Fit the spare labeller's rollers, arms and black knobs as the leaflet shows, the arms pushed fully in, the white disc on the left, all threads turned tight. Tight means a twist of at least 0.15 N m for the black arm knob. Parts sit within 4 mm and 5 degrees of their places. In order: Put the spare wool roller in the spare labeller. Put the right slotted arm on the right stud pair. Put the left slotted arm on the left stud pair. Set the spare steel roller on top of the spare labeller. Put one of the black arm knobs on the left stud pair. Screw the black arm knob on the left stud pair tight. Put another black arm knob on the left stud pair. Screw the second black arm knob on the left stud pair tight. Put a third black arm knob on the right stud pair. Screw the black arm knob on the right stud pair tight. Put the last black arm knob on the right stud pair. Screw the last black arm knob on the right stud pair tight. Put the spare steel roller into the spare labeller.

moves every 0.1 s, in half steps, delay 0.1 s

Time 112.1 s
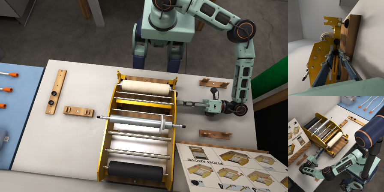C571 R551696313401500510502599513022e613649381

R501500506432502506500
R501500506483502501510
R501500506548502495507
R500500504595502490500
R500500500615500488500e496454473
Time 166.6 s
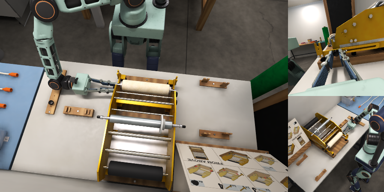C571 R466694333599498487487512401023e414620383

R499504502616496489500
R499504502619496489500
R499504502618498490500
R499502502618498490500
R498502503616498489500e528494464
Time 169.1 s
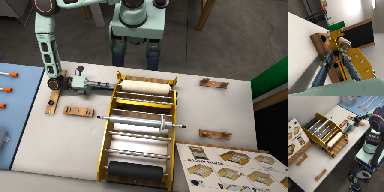C571 R466695333599500489502401517029e405635404

R501500498391500511500
R500500500432502506500
R500500500477500502500
hold
hold
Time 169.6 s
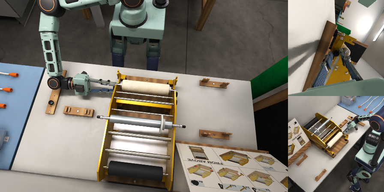C571 R466695333599500489507424564029e404643410

R502500501527500496488
R500500500551500495500
R500500500558500495500
R498502499563502495500
R498502499584500492500
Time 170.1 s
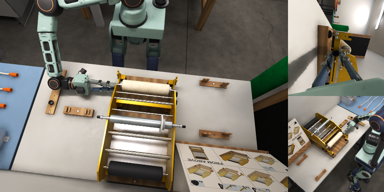C571 R466694333599499488502404528023e405637406

R498502499606500490500e510456459
R498502499615500491490
R498502499621500490500
R498502499618498490500
R498502499615498491500e521464452
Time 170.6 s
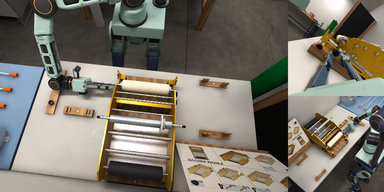C571 R466694333599498488491422438023e408628396

R497504501620498492500
R497504501620498492500
R497504501615496491500
R497504501618496490500
R497504501618498490500
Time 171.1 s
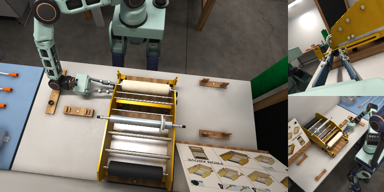C571 R466694333599498487489533406023e416619380

R496502502618498490500e527486458
R498502503616496489500
R498502503616496489500
R498502503616498489500
R498502503611498491500
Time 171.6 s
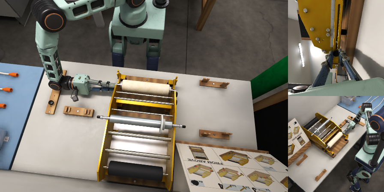C571 R466695333599499487500599488023e424616368

R496500502571498493500
R496500502516498501510
R498500503453498506506
R499500502405498510500
R500502500387500513500e467506540
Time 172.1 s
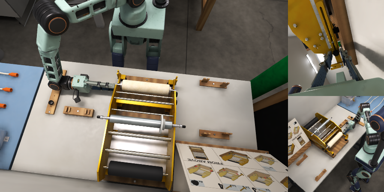C571 R466695333599499488499598483029e424616368

R500500500383500512500
R499500502383500512500
R500500500383500512500
R502500501385500512500
R500500500384500511500e470520550
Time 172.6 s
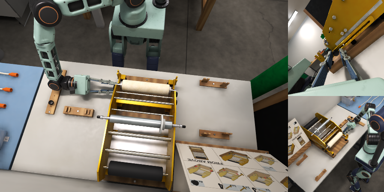C571 R466695333599500488489527404029e416619380

R500500500384500511500
R500500500383500512500
R500500500384500513500
R500500500383500512500
R500502500381500511500e478540552
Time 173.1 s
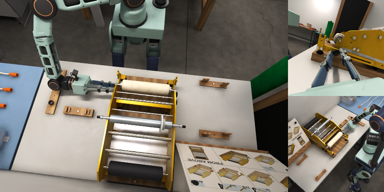C571 R466695333599500489492425435029e409626393

R500502500385500512500
R500500500384500511500
R500500500384500511500
R500500500383500512500e490554556
R500500500391502511500
